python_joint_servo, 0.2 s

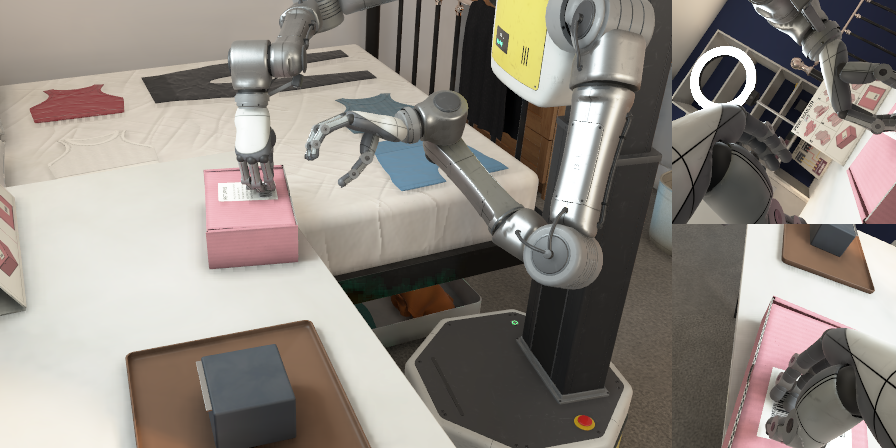R joints 67 32 -69 94 77 -69 3, 619 -5 878, -18 -25 -95, 31 90 -30, 15, tips 16 35 134, 26 68 136, 6 66 136, -11 66 131. L joints 15 30 -56 130 -49 -81 47, 530 146 969, 70 30 -65, -72 23 -66, 58, tips 13 -14 134, 25 -88 136, 7 -88 135, -11 -89 131. Torso joints 733. Base. Camera 805 1346 1578, -20 -84 -51, -97 23 1
right.servo_j([1.168, 0.560, -1.196, 1.639, 1.338, -1.210, 0.052])
right.gripper.move(0.015)
right.move_thumb(0.016, 0.035, 0.134)
right.move_index(0.026, 0.068, 0.136)
right.move_middle(0.006, 0.066, 0.136)
right.move_ring(-0.011, 0.066, 0.131)
left.servo_j([0.264, 0.526, -0.985, 2.276, -0.852, -1.422, 0.820])
left.gripper.move(0.058)
left.move_thumb(0.013, -0.014, 0.134)
left.move_index(0.025, -0.088, 0.136)
left.move_middle(0.007, -0.088, 0.135)
left.move_ring(-0.011, -0.089, 0.131)
torso.move(0.733)
base.move(0.000, 0.000, 0.000)

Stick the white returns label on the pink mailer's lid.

right.servo_j([1.192, 0.582, -1.192, 1.675, 1.368, -1.229, 0.074])
right.gripper.move(0.019)
right.move_index(0.026, 0.070, 0.136)
right.move_middle(0.007, 0.070, 0.137)
right.move_ring(-0.011, 0.067, 0.131)
left.servo_j([0.263, 0.525, -0.987, 2.273, -0.856, -1.421, 0.822])
left.gripper.move(0.059)
left.move_thumb(0.012, -0.013, 0.134)
left.move_ring(-0.011, -0.090, 0.131)
torso.move(0.734)
